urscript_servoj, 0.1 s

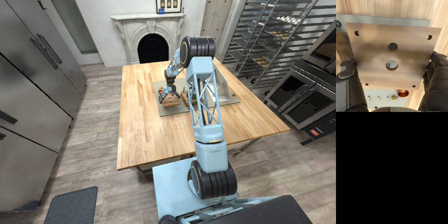R joints 5 48 7 89 -7 43 -86, 805 -10 1009, 0 0 -100, 0 100 0, 152, tips 0 -102 170, 30 100 172, 0 100 172, -30 100 172. Torso joints 647. Base. Camera 16 186 1793, 62 -14 -77, -22 -98 0
servoj([0.0921, 0.8303, 0.1151, 1.5617, -0.1191, 0.7514, -1.5022])
rq_move(0)
set_thumb([0.000, -0.102, 0.170])
set_index([0.030, 0.100, 0.172])
set_middle([0.000, 0.100, 0.172])
set_ring([-0.030, 0.100, 0.172])
set_torso([0.647])
set_base([0.000, 0.000, 0.0000])

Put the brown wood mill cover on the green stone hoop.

servoj([0.0862, 0.7548, 0.1059, 1.5511, -0.0922, 0.8379, -1.5175])
set_thumb([0.000, -0.072, 0.181])
set_index([0.030, 0.084, 0.178])
set_middle([0.000, 0.084, 0.179])
set_ring([-0.030, 0.086, 0.178])
set_torso([0.646])
